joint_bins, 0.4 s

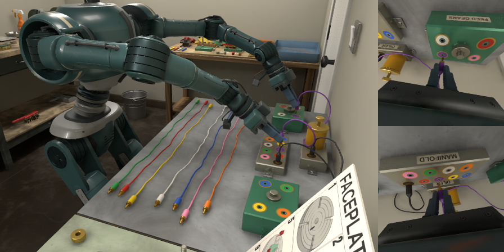R joints 93 11 -119 84 36 -49 95, 626 7 74, 76 17 -63, -21 98 1, 12. L joints 87 43 -97 81 67 -48 37, 658 237 101, 60 -12 -79, 20 98 0, 12. Torso joints 406. Base. Camera 657 -809 484, -33 84 -44, 93 36 0

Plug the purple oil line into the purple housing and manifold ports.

119 125 127 119 124 131 128 0 121 125 127 124 123 134 130 0 128 128 128 128
